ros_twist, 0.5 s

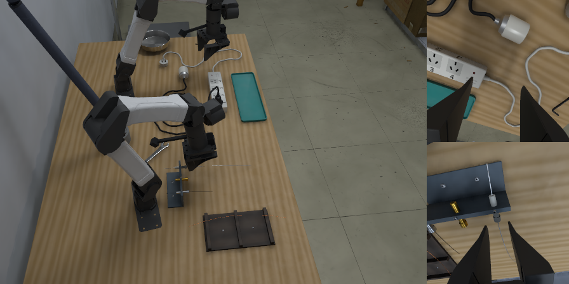R 220 -234 62, 14 -1 -99, 13 99 1, 32. L 398 296 110, -3 -1 -100, -5 100 -1, 75. Camera 75 -1045 1028, 18 67 -72, 96 -27 0

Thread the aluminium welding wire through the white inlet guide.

right_twist: {linear: {x: -0.052, y: 0.011, z: 0.101}, angular: {x: 0.01, y: 0.01, z: 0.01}}
right_gripper: {position: 0.040}
left_twist: {linear: {x: 0.000, y: 0.000, z: 0.000}, angular: {x: 0.00, y: 0.00, z: 0.00}}
left_gripper: {position: 0.075}
